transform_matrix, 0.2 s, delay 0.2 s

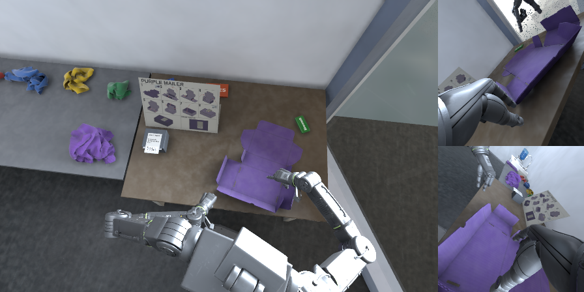R 457 -75 168, 0 0 -100, 14 99 0, 61, tips 12 -11 103, 13 89 104, 5 37 62, -8 34 56, -18 33 50. L 271 180 99, 17 -3 -98, -97 15 -18, 12, tips 13 -20 107, 14 -53 108, 5 -37 59, -8 -34 52, -17 -33 47. Base. Camera 106 72 1374, 32 14 -94, 37 -93 -1
right matrix: -0.990 0.144 0.002 0.457 0.144 0.990 0.000 -0.075 -0.002 0.000 -1.000 0.168; gripper: 0.061; thumb: 0.012 -0.011 0.103; index: 0.013 0.089 0.104; middle: 0.005 0.037 0.062; ring: -0.008 0.034 0.056; little: -0.018 0.033 0.050
left matrix: -0.150 -0.973 0.175 0.271 -0.989 0.147 -0.028 0.180 0.002 -0.177 -0.984 0.099; gripper: 0.012; thumb: 0.013 -0.020 0.107; index: 0.014 -0.053 0.108; middle: 0.005 -0.037 0.059; ring: -0.008 -0.034 0.052; little: -0.017 -0.033 0.047
base: 0.000 0.000 0.000

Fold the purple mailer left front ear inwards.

right matrix: -0.990 0.144 0.002 0.458 0.144 0.990 0.000 -0.075 -0.002 0.001 -1.000 0.168; thumb: 0.012 -0.010 0.103; index: 0.012 0.089 0.103; middle: 0.005 0.037 0.061; little: -0.017 0.033 0.049
left matrix: -0.149 -0.973 0.174 0.271 -0.989 0.146 -0.025 0.180 -0.001 -0.176 -0.984 0.099; gripper: 0.038; thumb: 0.013 0.004 0.105; index: 0.013 -0.083 0.106; ring: -0.008 -0.034 0.053; little: -0.018 -0.033 0.047
